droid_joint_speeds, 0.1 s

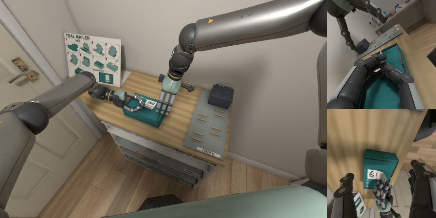R joints 121 26 -126 102 -48 23 7, 561 -79 156, 7 24 -97, -95 31 1, 126, tips 0 -76 145, 23 74 147, 0 74 147, -23 74 147. L joints 74 23 -88 45 -69 66 56, 598 41 98, -29 -92 -28, -65 40 -64, 0, tips 0 7 145, 23 3 144, 0 -7 147, -23 0 146. Torso joints 727. Base. Head -8 50. Camera 133 -10 609, 63 -9 -77, -14 -99 0

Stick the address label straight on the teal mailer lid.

[-0.12, 0.11, 0.18, 0.11, -0.30, -0.28, 1.30, 0.00, 0.000, 0.000, 0.000, 0.000, 0.000, 0.000, 0.000, 0.000, 0.000, 0.000, 0.000, 0.000, 0.01, -0.01, -0.04, -0.02, 0.01, 0.04, -0.01, 1.00, 0.000, 0.000, 0.000, 0.000, 0.000, 0.000, 0.000, 0.000, 0.000, 0.000, 0.000, 0.000, 0.000, 0.000, 0.000, 0.00, 0.00, 0.00]
